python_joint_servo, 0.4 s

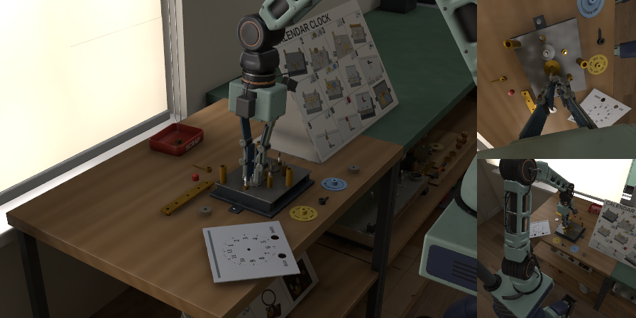R joints -18 25 -13 111 13 45 87, 477 77 61, 0 7 -100, -100 0 0, 12. Torso joints 276. Base. Camera -144 1004 671, 51 -72 -46, -82 -58 0
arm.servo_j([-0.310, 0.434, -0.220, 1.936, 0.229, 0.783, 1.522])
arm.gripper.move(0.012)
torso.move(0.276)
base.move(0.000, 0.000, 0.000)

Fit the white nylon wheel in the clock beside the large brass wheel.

arm.servo_j([-0.308, 0.436, -0.217, 1.939, 0.229, 0.778, 1.513])
arm.gripper.move(0.024)
